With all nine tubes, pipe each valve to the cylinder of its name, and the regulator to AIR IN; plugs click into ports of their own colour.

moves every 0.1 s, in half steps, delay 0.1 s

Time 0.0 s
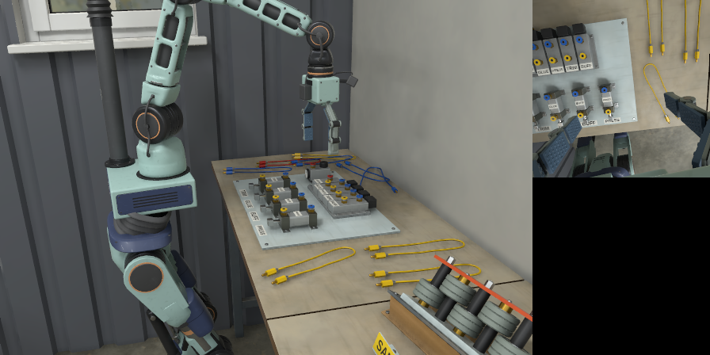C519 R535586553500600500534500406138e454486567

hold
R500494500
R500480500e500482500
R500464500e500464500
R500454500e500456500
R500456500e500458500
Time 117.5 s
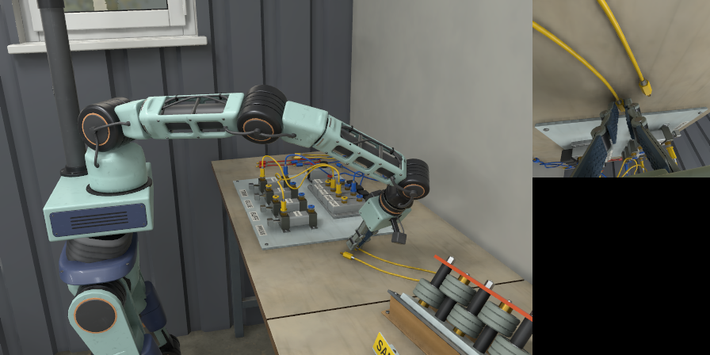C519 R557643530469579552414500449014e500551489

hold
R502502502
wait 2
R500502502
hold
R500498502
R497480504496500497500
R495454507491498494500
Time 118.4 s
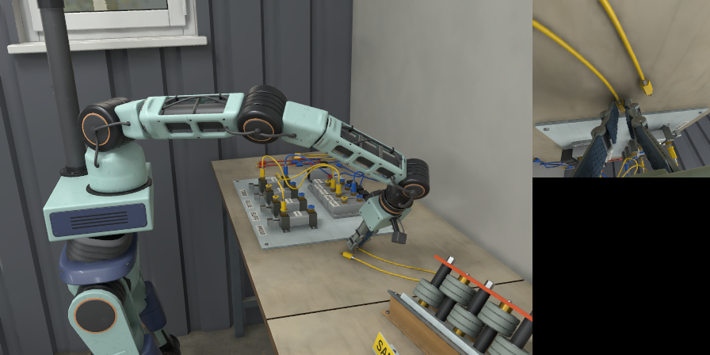C519 R557643530469579553414500448014e500551489

R481426519482494487500e477384504
R462410536471488481500e460346520
R443408552462486474500
R429414562456484469500
R423422567457484467500
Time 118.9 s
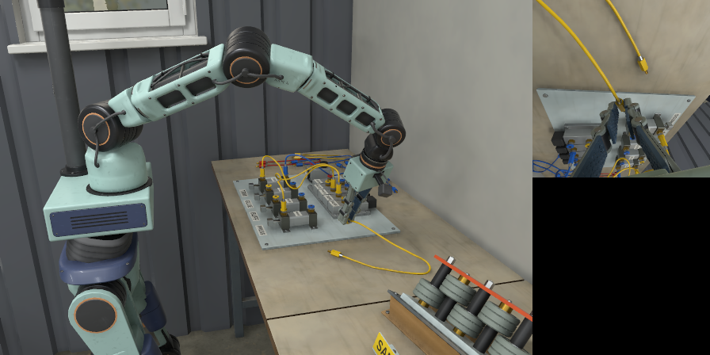C519 R550625538479592533418502443014e491517493

R420424568457484467500
R418426568457484465500
R418428568459484463500
R416432570460484461500
R416440568462486461500e402456571
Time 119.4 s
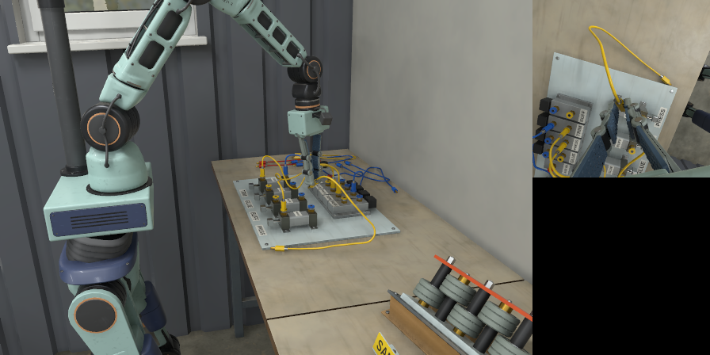C519 R528604556511599494428504430014e462483522

R417468566462486459500e431480566
R419500564464486458500e465502578
R428546557466486456500e502532604
R440580549470488457500
R455596539476488462500
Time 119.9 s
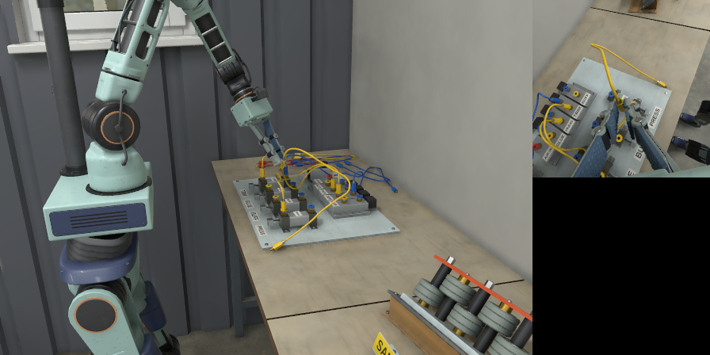C519 R506600573550580467440504420014e447479543

R470588536482490471500
R490562539491494482500
R507534546
R513514547
R512504538
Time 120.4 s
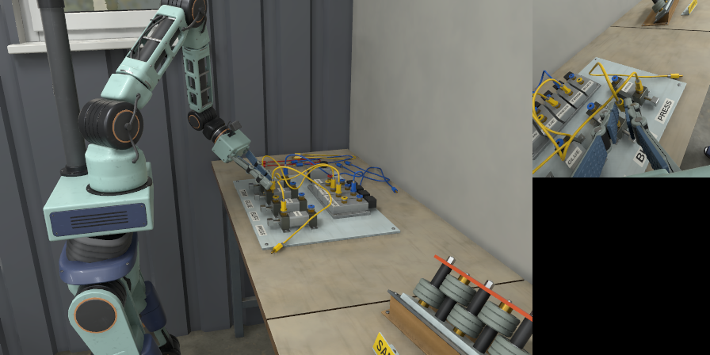C519 R500619584569561460447505415014e452499572

R506500523
R503500509
hold
hold
hold
hold
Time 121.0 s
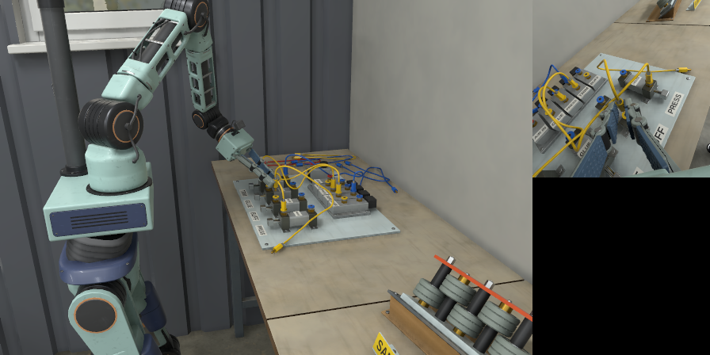C519 R502620590569561461447506415014e452501573

hold
R500498498
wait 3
R500512502498500498500
R500522502
R502522502498500498500
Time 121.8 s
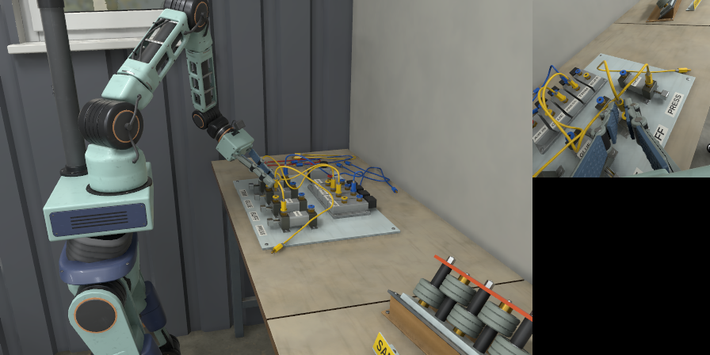C519 R502621590569561461447506415014e452502574

R500518500
R500516498
R500516500
R500518500500500502500
R500524500501500504500
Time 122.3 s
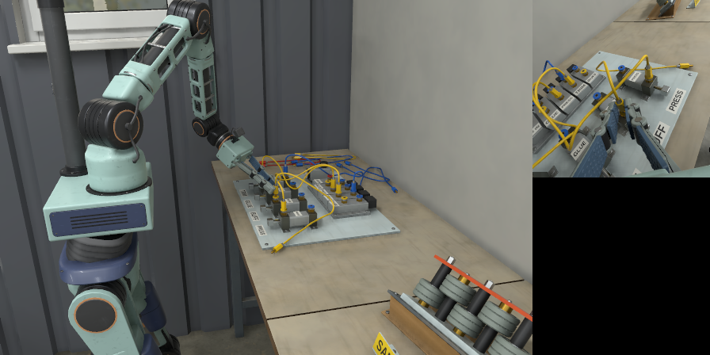C519 R502625590570560460447506415014e453506577

R500528500503500505500
R500532500503500507500
R500538500505498509500
R500540500e521514497
R500538500e519512495
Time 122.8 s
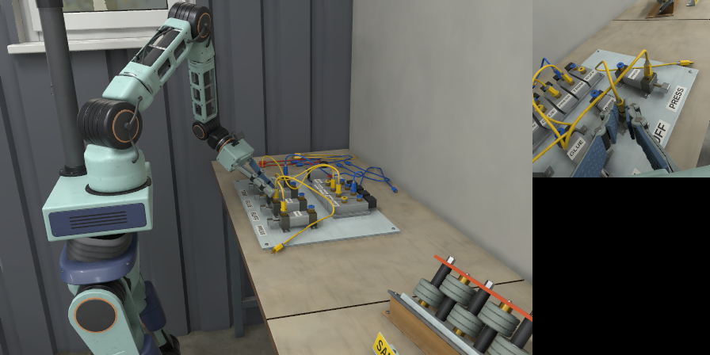C519 R502628590570560460447506416014e454508579

R500536500504500511500e515508494
R500524500e507500495
R500510500503500507500e503494494
R500502500501500504500
R500498500500500502500
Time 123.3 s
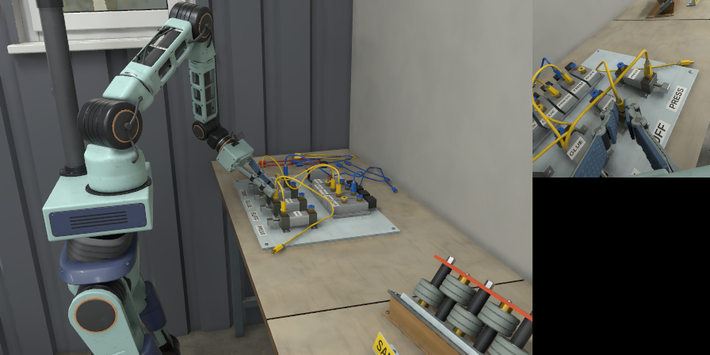C519 R502628590570560460447505416014e455508578

R500496500
hold
hold
R500498500500500500515
R500502500
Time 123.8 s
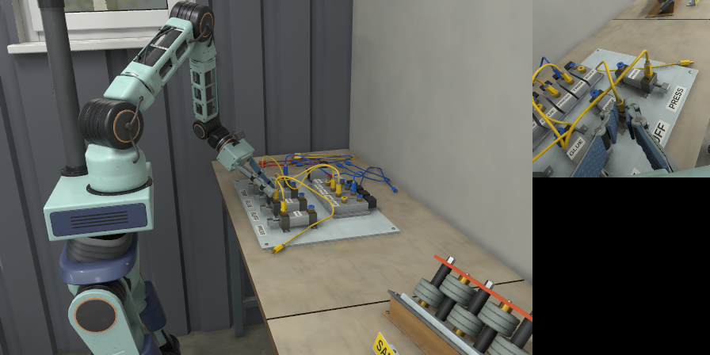C519 R502628590569560460447505415014e455507578

hold
R497500504
R484486512
R467472519500502500500
R449458528500504500500
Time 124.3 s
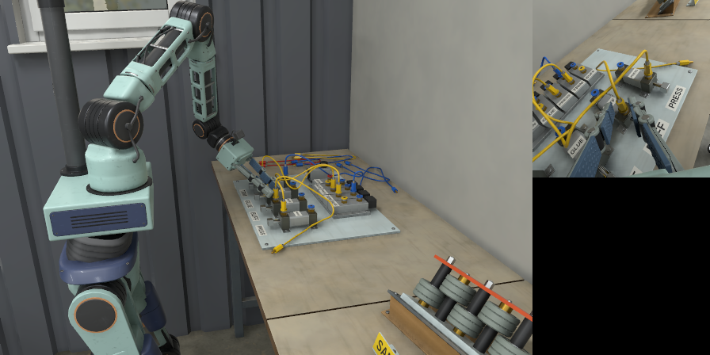C519 R501626591569560460447505416029e454507578

R444448536500504500500
R446438532500508500500
R458430522500516502500
R479414507502530502500
R502400490501542504500
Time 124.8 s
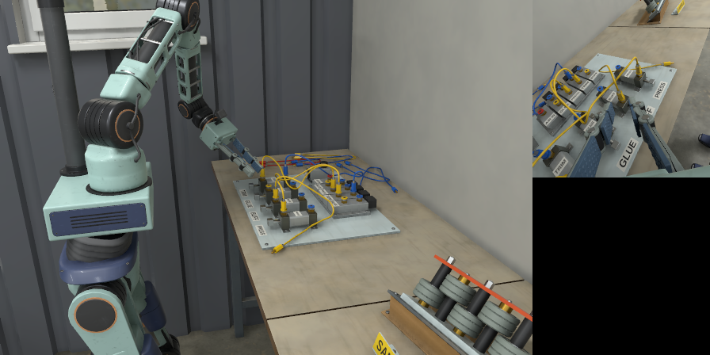C519 R487611598566561456441505419029e446499576

R519396473503548505500e515470456
R529400460503552505500e523476455
R538430441503556505500
R549460423503562505500
R555488408504564503500
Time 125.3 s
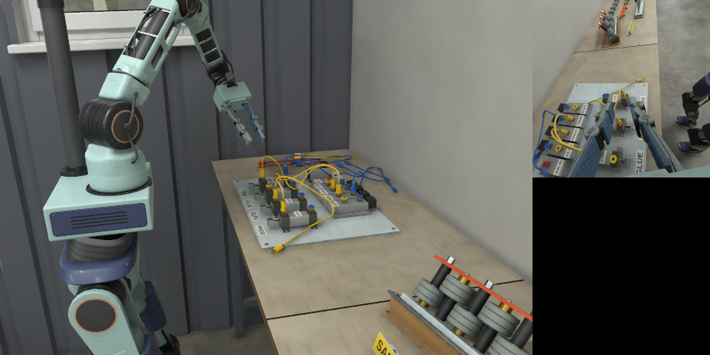C519 R492586590538566435412504453029e449492565

R558506400506562503500
R557516398506562501500
R556526402506562501500
R550546413506560501500e569534462
R542568426506556499500e572544467
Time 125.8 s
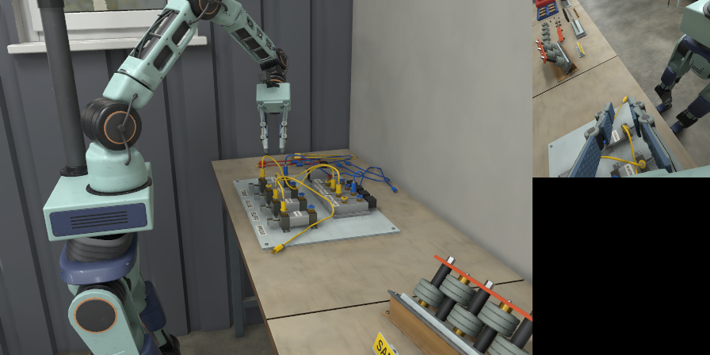C519 R507588564494570429401502510029e464494555

R532590440506552499500e571554475
R526604450506550499500e568562478
R523610457505548497500e565566476
R518606460505542497500e551562484
R509586469505530497500e528546502
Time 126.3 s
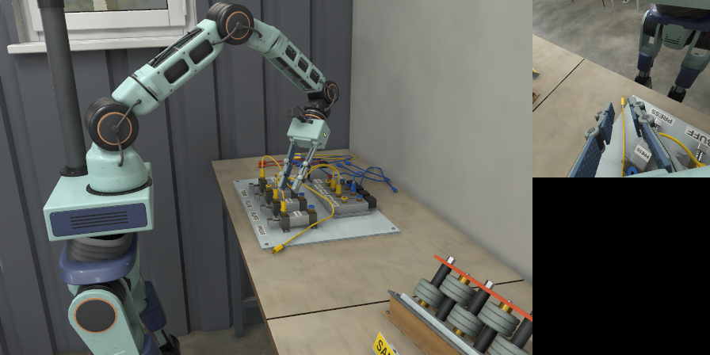C519 R516612548461573444418500557029e483510548

R503560480503518496500e509530518
R499532492e501514516
hold
hold
hold
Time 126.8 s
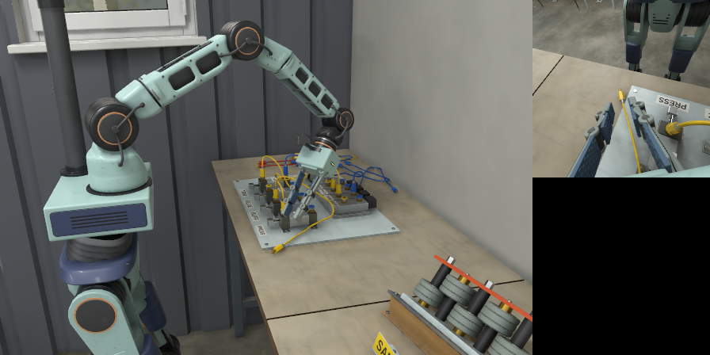C519 R517626543454575452428500569029e487518550

hold
R490514488
R478532474
R469544465e497500508
R467548464e496502514
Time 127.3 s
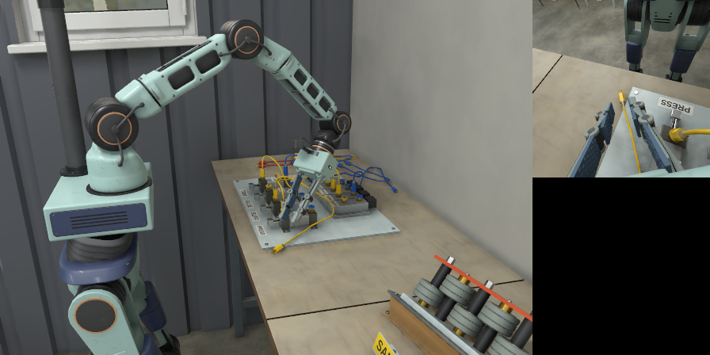C519 R515629541454575452428500569029e487518549

R471546469e498506510
R478540474e500510510
R484532483e498510514
R491524493e498510514
hold
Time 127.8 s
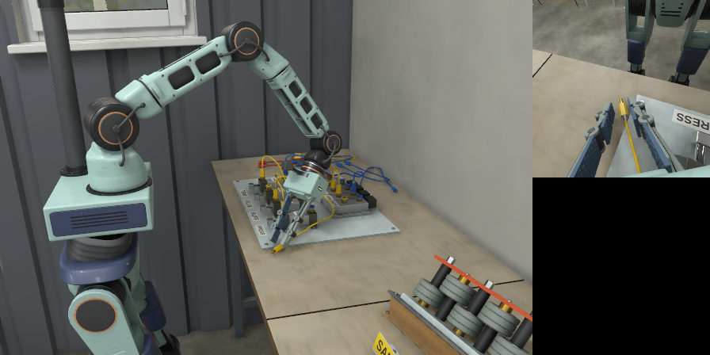C519 R508641533454575452428500569029e487520552

R500504500
R500504500500500500485
hold
hold
hold
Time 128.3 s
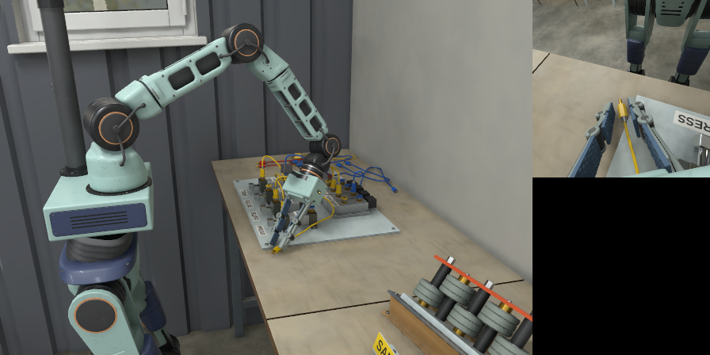C519 R507642533454575452428499569024e487521553

hold
hold
R501502492
R503502484
R502500476
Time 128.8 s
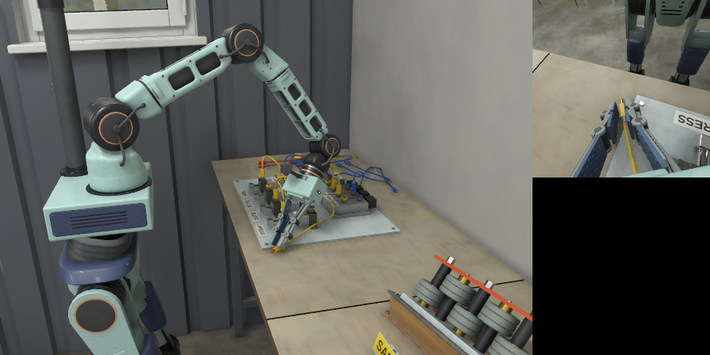C519 R508642533454575452427499569014e487521553

R500498476500500498497
R501498482500498498514
R501500492
hold
hold
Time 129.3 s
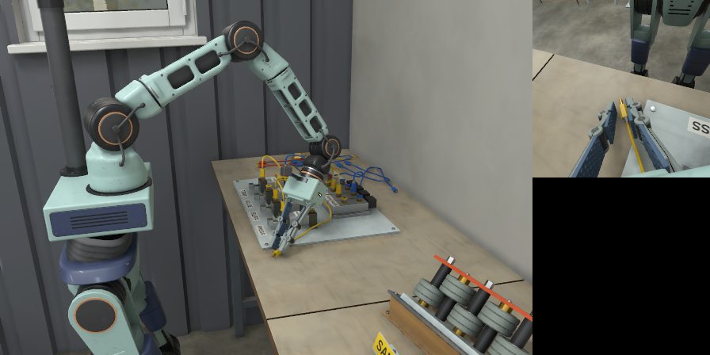C519 R508642528455576452427500568026e487519552

hold
hold
R500502502498498502500
R499504504497494504500
R499506504497492504500
R499506504498494502500
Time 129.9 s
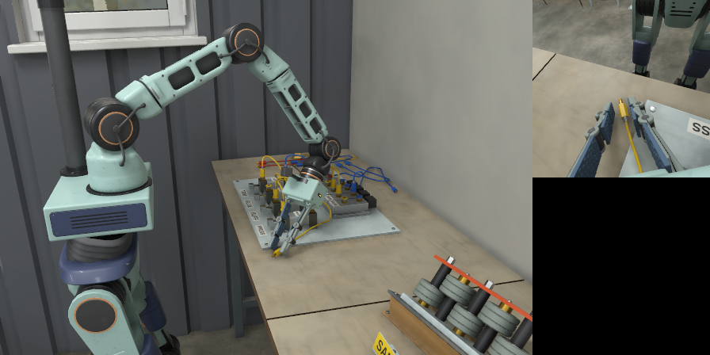C519 R508642528456574450425500566028e487521553

hold
R500502502500498500500
hold
R500500500500500500472
hold
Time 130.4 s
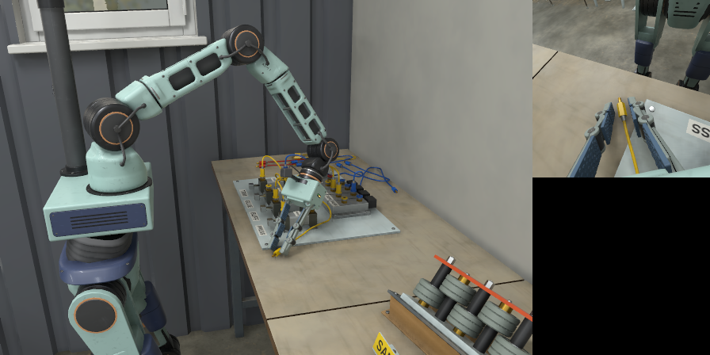C519 R508643529457574448423500564028e487522554

hold
hold
hold
hold
hold
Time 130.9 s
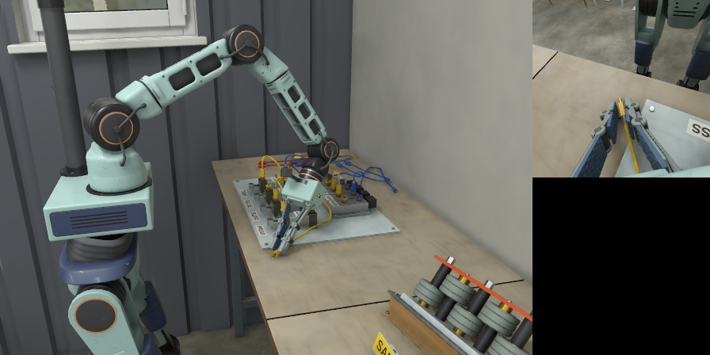C519 R508643529456574448424500565014e487522554

hold
hold
hold
R500478502502498498500
R503452505507494497500
R510422512514488490500
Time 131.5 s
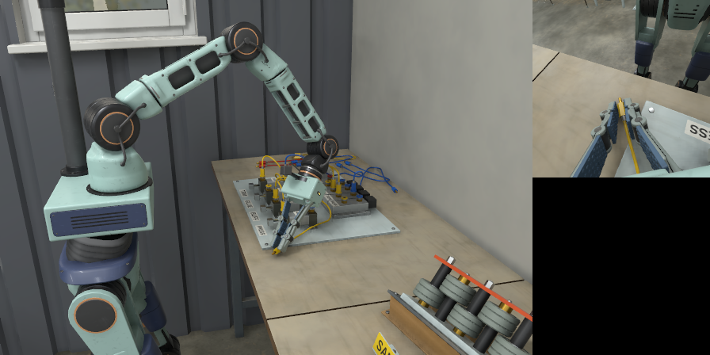C519 R508640529458575449423500564014e486520554

R519402521523482483500
R533392536532476479500
R543394545540470478500
R553400551544468479500
R557410550546468479500
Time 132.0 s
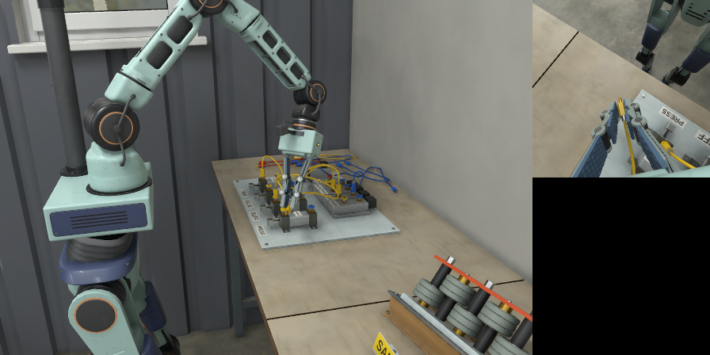C519 R516613538482592466411499545014e468493544

R563434552548468481500
R568460555551468486500
R572484556552466490500
R576498557554466490500e543518434
R578508557556466493500
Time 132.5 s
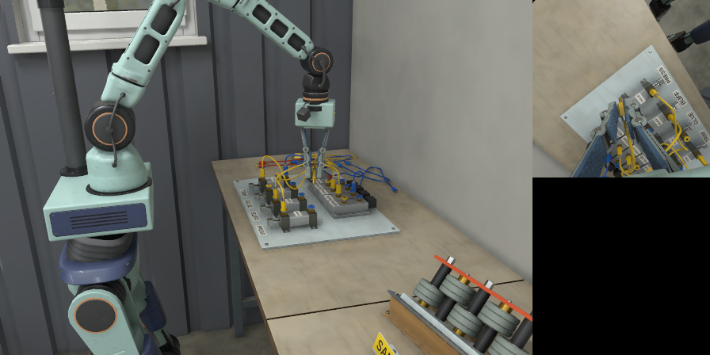C519 R533600552500600508401499514014e461483528

R580514555555468497500
R581530553555468501500
R577550551554468505500
R568572543550472506500
R555586535543476507500
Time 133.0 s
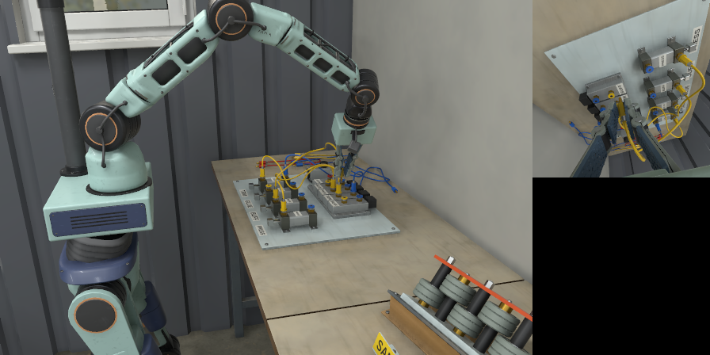C519 R554608566490585552402499483014e484502511

R535578524530484505500
R516560513516492503500
R503532505506498501500
R500514502
hold
